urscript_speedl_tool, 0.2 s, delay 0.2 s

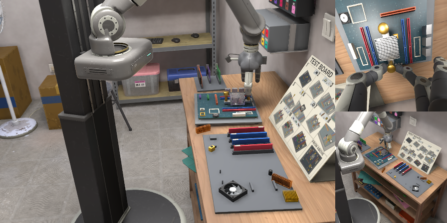R 308 626 1383, -1 100 1, 28 0 96, 16, tips 0 -20 175, 30 111 168, 0 19 177, -30 111 168. Base. Camera 717, -3 46 89, 100 7 0

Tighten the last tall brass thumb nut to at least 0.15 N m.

speedl(in_tool([0.000, 0.000, 0.000, -0.01, 0.02, 1.85]), a=5)
rq_move(254)
set_thumb([0.000, 0.000, 0.000])
set_index([0.000, -0.001, -0.001])
set_middle([0.000, 0.000, 0.000])
set_ring([0.000, -0.020, 0.012])
set_base([0.000, 0.000, 0.00])
